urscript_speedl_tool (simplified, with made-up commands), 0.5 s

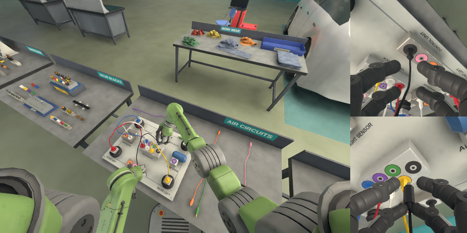R -90 732 392, -36 91 -21, 46 -2 -89, 19, tips 19 -17 147, 18 18 147, -18 10 147, -18 -9 147. L -203 705 194, -10 92 39, -97 0 -26, 19, tips 18 17 147, 18 -17 147, -18 -18 146, -18 18 147. Base. Camera 891, 0 78 63, 100 0 0

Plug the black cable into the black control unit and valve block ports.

right: speedl(in_tool([0.024, 0.027, 0.087, 0.09, -0.15, 0.19]), a=5)
right: rq_move(217)
right: set_thumb([0.000, 0.000, 0.000])
right: set_index([0.000, 0.000, 0.000])
right: set_middle([0.000, 0.000, 0.000])
right: set_ring([0.000, 0.000, 0.000])
left: speedl(in_tool([0.001, 0.000, -0.001, 0.00, 0.00, 0.00]), a=5)
left: rq_move(217)
left: set_thumb([0.000, 0.000, 0.000])
left: set_index([0.000, 0.000, 0.000])
left: set_middle([0.000, 0.000, 0.000])
left: set_ring([0.000, 0.000, 0.000])
set_base([0.000, 0.000, 0.000])
